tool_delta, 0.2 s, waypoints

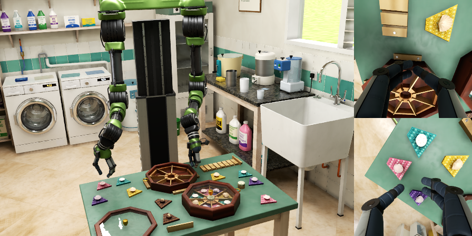R -393 825 1587, 0 100 1, 92 0 -39, 35, tips 0 -27 145, 12 25 147, -12 25 147. L 61 857 1702, -1 100 0, 34 0 -94, 0, tips 0 9 143, 12 -9 145, -12 -9 145. Base. Camera 1747, -1 33 94, 100 4 0

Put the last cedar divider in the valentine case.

R500500500500500500501t500500500i500500500m500500500 L564487501500501458505t500505503i500496502m500496502 B500500500
